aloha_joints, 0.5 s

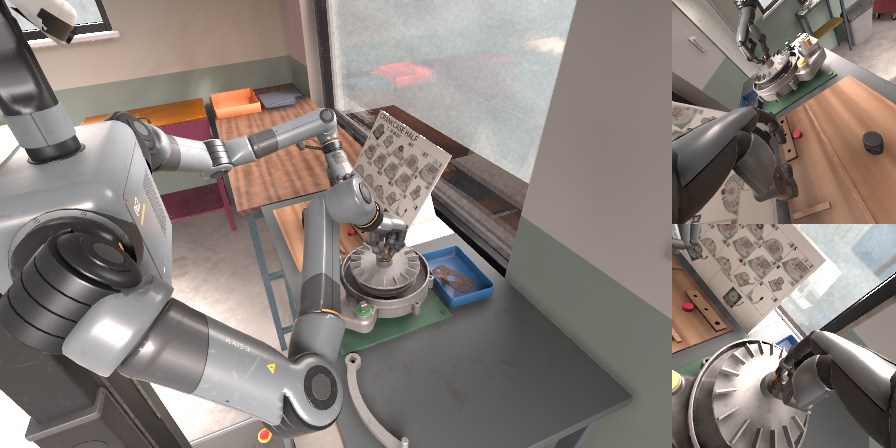R joints 38 24 -52 106 17 -82 50, 560 23 144, 0 -1 -100, 96 29 0, 10, tips 17 33 123, 25 61 125, 6 57 123, -14 43 57. L joints 31 47 -9 71 85 -93 -77, 579 377 105, 0 0 -100, -14 99 0, 17, tips 17 -23 107, 26 -70 109, 6 -44 75, -13 -41 67. Torso joints 760. Base. Camera 262 -575 702, 24 78 -58, 93 -35 -8
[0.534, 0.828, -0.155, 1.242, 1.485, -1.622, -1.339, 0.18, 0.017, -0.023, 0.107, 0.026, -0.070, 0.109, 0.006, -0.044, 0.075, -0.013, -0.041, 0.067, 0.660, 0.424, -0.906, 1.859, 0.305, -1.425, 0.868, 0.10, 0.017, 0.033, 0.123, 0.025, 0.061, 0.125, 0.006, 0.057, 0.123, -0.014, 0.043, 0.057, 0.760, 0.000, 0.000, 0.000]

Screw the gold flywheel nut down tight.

[0.534, 0.828, -0.155, 1.242, 1.485, -1.622, -1.339, 0.18, 0.017, -0.023, 0.108, 0.026, -0.070, 0.109, 0.006, -0.044, 0.075, -0.013, -0.040, 0.067, 0.663, 0.420, -0.906, 1.858, 0.306, -1.434, 0.873, 0.21, 0.016, 0.027, 0.122, 0.025, 0.066, 0.124, 0.006, 0.067, 0.125, -0.013, 0.043, 0.057, 0.760, 0.000, 0.000, 0.000]
